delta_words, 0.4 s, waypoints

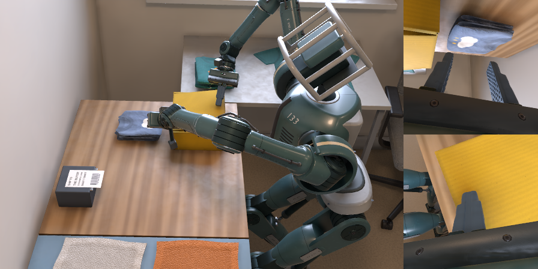R 97 1093 1435, -18 67 -72, -97 1 25, 0. L -120 1074 1278, -29 71 65, -96 -21 -21, 50. Base. Camera 1220, 2 66 75, 100 -3 0

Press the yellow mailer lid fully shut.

R right 1 down 5 tipnear 1 open 1 L left 21 up 5 near 56 tipnear 2 cw 1 tipleft 16 B499500500
